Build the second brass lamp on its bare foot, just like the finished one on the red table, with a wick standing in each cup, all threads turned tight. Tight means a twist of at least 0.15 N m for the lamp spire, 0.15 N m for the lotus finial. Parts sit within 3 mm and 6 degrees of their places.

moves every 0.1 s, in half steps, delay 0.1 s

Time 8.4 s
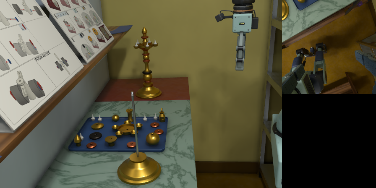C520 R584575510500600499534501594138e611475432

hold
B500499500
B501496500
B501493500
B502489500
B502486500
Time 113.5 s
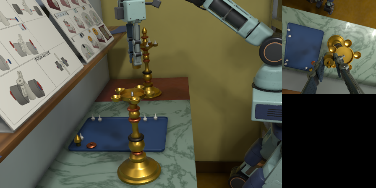C520 R490555485501600500544500410028e551510543

R485492442500464502500
R487498446500466500500
R489500460500474500500
R492500474500484502500e488514476
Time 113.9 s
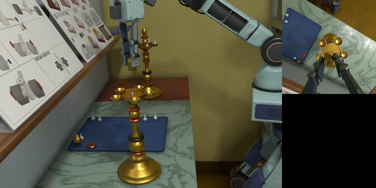C520 R487555474501600501564500423028e547512532

R496498488498492502500e490510490
Re498502500
hold
hold
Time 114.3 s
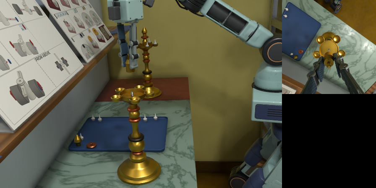C520 R486555472500600500567500426028e546513531

R500520498
R500542498
R498556498
R498556500
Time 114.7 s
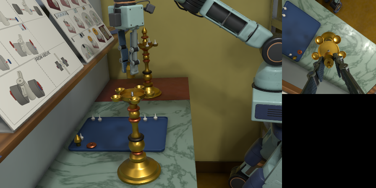C520 R486562472500600500567500426028e545515534

R500548500
R500538500
R500528500
R500520500e492512506
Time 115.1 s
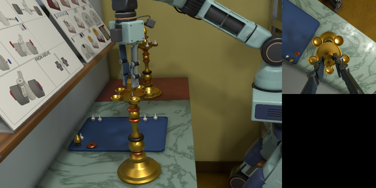C520 R486572472500600500567500426028e544518537

R500514500
R500510500
hold
hold
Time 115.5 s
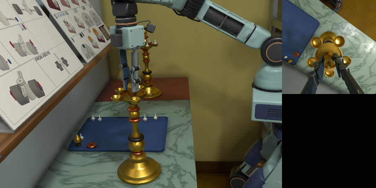C520 R486574472500600500567500426028e543519538

R502500500500544500500
R502500500500590500500
R502500500500604498500e510482492
R502500498500608498500
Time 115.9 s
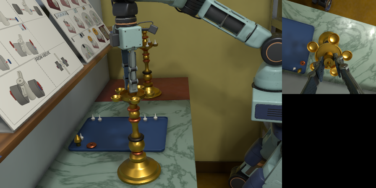C520 R486574472500600500521500402028e545516537

R502500498500606498500
R502500496498606500500e512480492
R502500496498608500500
R502500494498608500500
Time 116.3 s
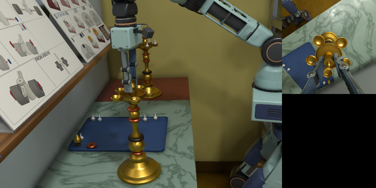C520 R486574473500600501443501418028e547512535

R502500492498606500500
R502500492498608500500e512482488
R500500492498608500500
R500500490498606500500
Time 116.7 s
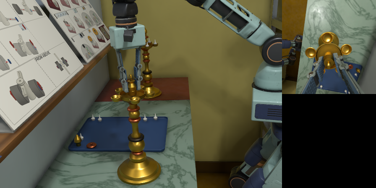C520 R486574473500600501401501484028e551507532

R498500490498606500500
R498500490498608500500
R498500490498606502500e512486486
R496500490498608502500
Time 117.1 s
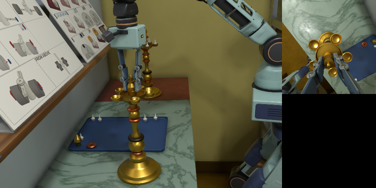C520 R487574473501600501419500559028e554503528

R496500490498606502500
R494500490498608502500
R494500492498608502500
R494500492498606502500
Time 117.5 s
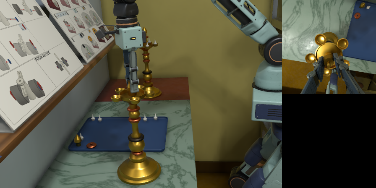C520 R487574472501600501486499599028e557500524

R494500492498608502500e510490486
R494500494498608502500
R494500494498608502500
R494502496498606502500
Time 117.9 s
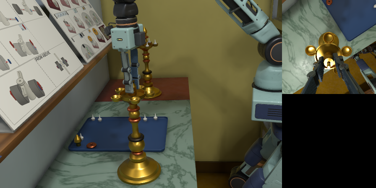C520 R487574472501600501562499579028e559498520

R494502496498608502500
R496502496498608502500
R496502498500606502500e512492486
R498502498500608502500
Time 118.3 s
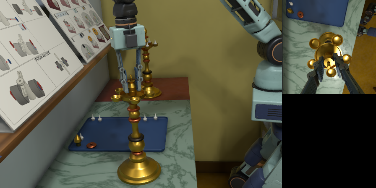C520 R486574472501600500600499509028e561496516

R498502498500606502500
R500502498500604502500
R500502498500588502500
R502502498500568502500
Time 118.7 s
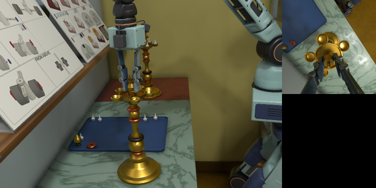C520 R486574472501600500579499439028e563495512

R502502496500560500500
R502502496502546500500e510498480
R502502496502522500500
hold
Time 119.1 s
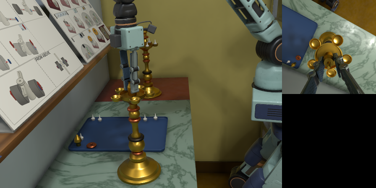C520 R486574472500600500555500417028e565494510

hold
R504502496500498500511
hold
hold
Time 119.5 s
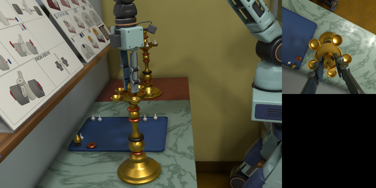C520 R486574472500600499555499417038e565494509

hold
R498500502502492500500
R500500500502454500500
R500500498500414500500
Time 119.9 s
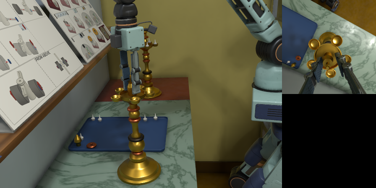C520 R486574472500600500566500425039e565494510

R500500502500394500500
R500500502500392500500
R500500500500390500500
R500500500500392500500
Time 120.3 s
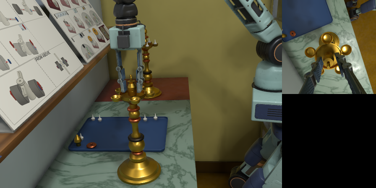C520 R486574472500600500600500497039e563495513

R500500500500394500500
R500500500502394500500e488508522
R500500500502392502500
R498500500500392500500
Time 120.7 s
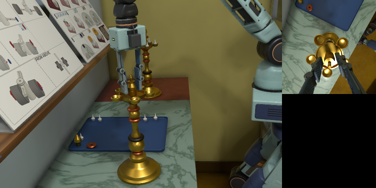C520 R486574472500600501571500570039e561496517

R500500500500392500500
R500500500500394500500
R500500500502390500500
R500500500502392500500e484514520
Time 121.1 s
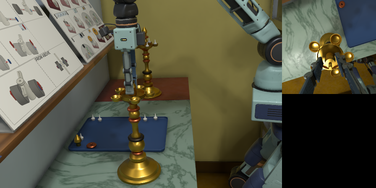C520 R486574472500600500498500600039e559498521

R500500500500392500500
R500500502500392500500
R500500500502390500500
R500502500502392500500
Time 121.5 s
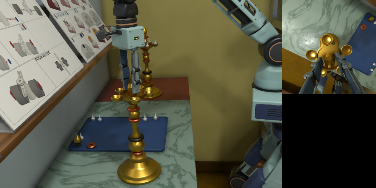C520 R486574472500600500426500567039e556501525

R500502500500392500500e482518522
R500500500500392500500
R500500502502390500500
R500500500502392500500
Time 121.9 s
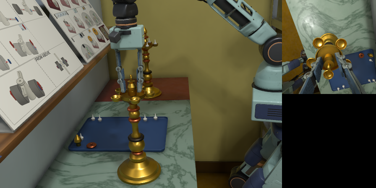C520 R486574472500600500400500492039e553504529

R500500500500392500500e484522518
R500500500500394500500
R498500500500392502500
R500500500500390502500e484522516
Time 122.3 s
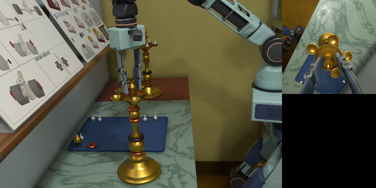C520 R486574472500600500437500422039e550508533

R500500500502390500500
R500502502502392500500
R500500500500392500500
R500500502500396500500e484524512
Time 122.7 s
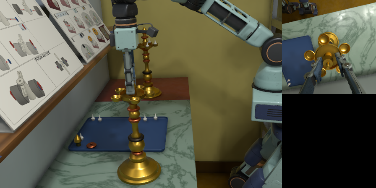C520 R486574472500600500513500401039e547513535

R500502500500410500500
R500502500500430500500
R500500498500438502500e486522506
R500500500500452500500e476542510
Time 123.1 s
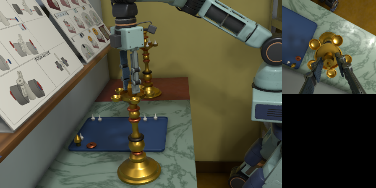C520 R486574472500600500566500425039e544518537

R500502502500476500500
hold
hold
hold
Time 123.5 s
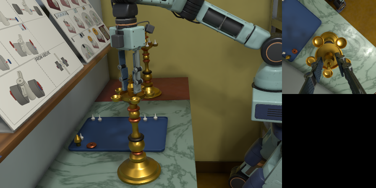C520 R486574472500600500574500433039e542521538

R498500500502500500461
hold
R500500500500500500500
hold
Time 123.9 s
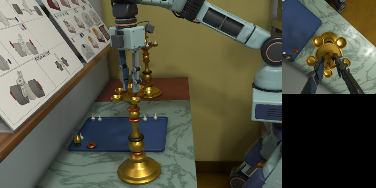C520 R486574472500600500574500433028e542521538

R500500500
hold
R500500500500522500500
R500500500500564500500e504494498
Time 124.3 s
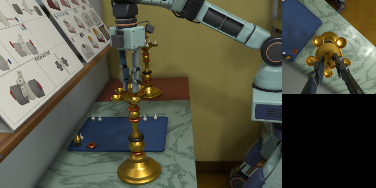C520 R486574472500600500570500428028e542521538

R500500500498594498500
R500500500498604498500
R502500498498608500500e510480496
R502500498498608500500
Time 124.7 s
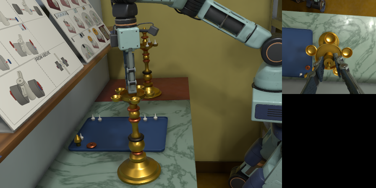C520 R486574472500600501502501400028e544517537

R502500496498608500500
R502500496498606500500
R502500494498608500500e512482492
R500500494498610500500
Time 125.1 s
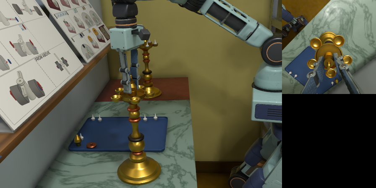C520 R486574473500600501428501430028e547512535

R500500494496608500500
R500500492496606500500
R500500492498606502500e514480488
R498500492498608502500e514482488
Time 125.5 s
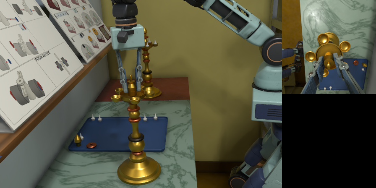C520 R487575473501600501400501505028e550508532

R498500490498606502500e514482484
R496500490498606502500e514480484
R496500490498608502500e514480482
R496500492498610502500e516482480
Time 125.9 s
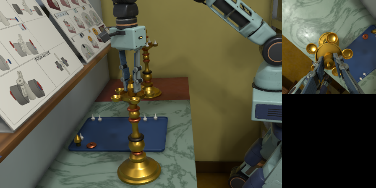C520 R487575473501600501434500576028e553504529

R494500492498608502500e516484480
R494500492498608502500e514484480
R494500492498610502500e514484480
R494500494498606502500e512486482
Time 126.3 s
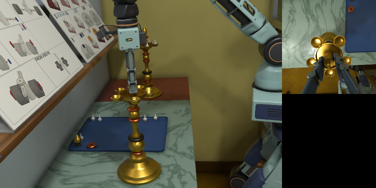C520 R487575472501600501510499599028e556500525

R494500494498606502500
R494500494498610502500
R494500496498608502500
R496500496498610502500
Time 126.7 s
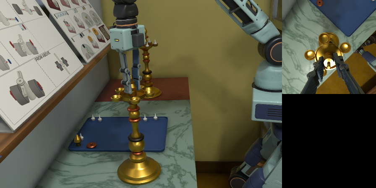C520 R487575472501600501579499561028e559498520

R496500496498608502500e512492486
R496500496498608502500
R498500498500606502500
R498500498500608502500
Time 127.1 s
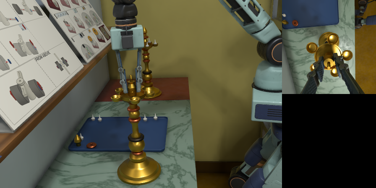C520 R486575472501600500599499485028e561496516

R500500498500600502500
R500500498500574502500
R500500496500556502500
R502502496500552500500
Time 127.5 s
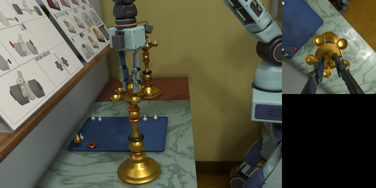C520 R486575472500600500573500431028e563495513

R502502496500544500500e510494480
R502500496500524500500
hold
hold
